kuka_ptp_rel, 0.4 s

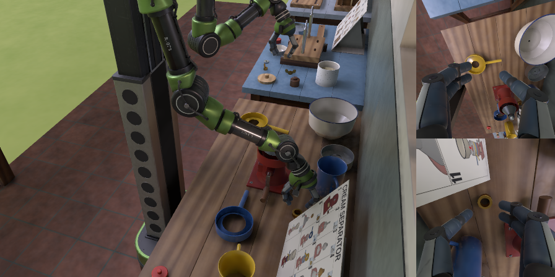R joints -10 6 60 -21 -28 -150, 517 -160 70, 0 0 -100, -100 8 0, 45, tips 0 -32 145, 12 31 146, -12 30 147. L joints 51 -13 127 38 -96 121, 326 417 348, 0 -1 -100, 95 -31 1, 48, tips 0 33 145, 12 -32 147, -12 -32 147. Torso joints 816. Base. Camera 540 -1064 1041, -29 73 -62, 94 34 -3

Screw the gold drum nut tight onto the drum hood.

R: PTP_REL {A1 0.01, A2 0.13, A3 -0.24, A4 -0.05, A5 0.09, A6 0.05}
L: PTP_REL {A1 0.41, A2 0.34, A3 0.05, A4 -0.61, A5 -0.06, A6 0.81}
L: GRIP(48.0)
